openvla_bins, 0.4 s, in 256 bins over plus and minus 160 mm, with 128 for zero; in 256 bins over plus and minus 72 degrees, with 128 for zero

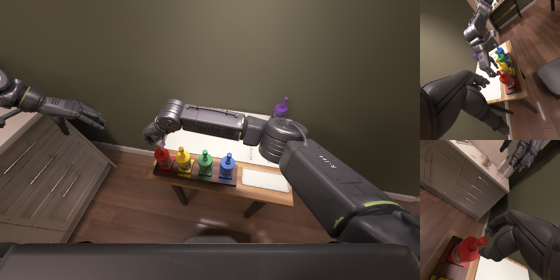R -201 14 608, -2 59 81, -93 -31 20, 30, tips 13 18 104, 20 61 105, 6 60 105, -9 35 49, -18 34 44. L -389 -33 497, -1 57 82, -97 21 -15, 81, tips 13 10 103, 18 -89 104, 3 -90 105, -11 -90 102, -24 -88 86. Base. Head 0 55. Camera 1557, 0 -57 -82

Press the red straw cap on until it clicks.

128 124 122 128 129 129 107 128 128 128 128 128 128 128 128 128 128 128 130 128 128 129 128 128 128 128 128 128 255 128 128 128 128 128 128 128 128 128 128 128 128 128 128 128 128 128 128 128 128
